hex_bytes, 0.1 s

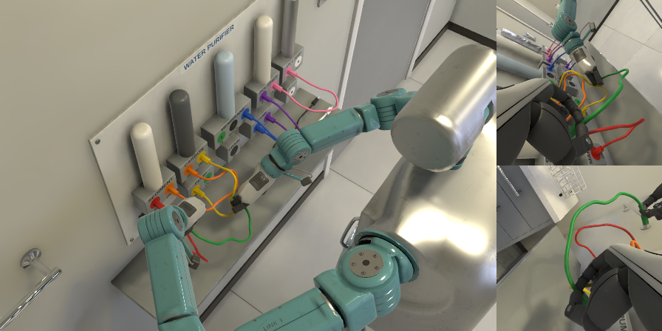R -20 1250 768, -39 92 9, -64 -20 -74, 0, tips 18 36 106, 19 51 108, 7 45 63. L -136 1100 619, -22 97 13, -51 0 -86, 0, tips 19 -38 107, 21 -53 109, 7 -45 62. Base. Camera 2273, 0 81 58, 100 0 0

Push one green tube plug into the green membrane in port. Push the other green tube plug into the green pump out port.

74680C84B7F37F67EDFFF8008008008008008008008008007677EA830816812837FFF8037F27F2800800800800800800800800800
